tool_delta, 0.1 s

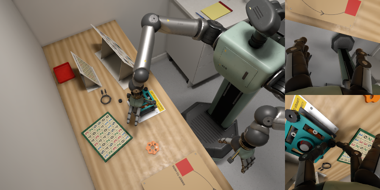R -67 1099 564, -1 100 -5, -31 -5 -95, 24, tips 0 -24 145, 23 103 128, 0 18 147, -23 103 129. L 367 945 256, 0 100 0, -60 0 80, 126, tips 0 76 145, 23 -74 147, 0 -74 147, -23 -74 147. Base. Camera 1222, -3 86 51, 100 4 0

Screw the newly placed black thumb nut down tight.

R501499499500503441515t500493500i500500500m500509499r500501499 L500500500 B500500500
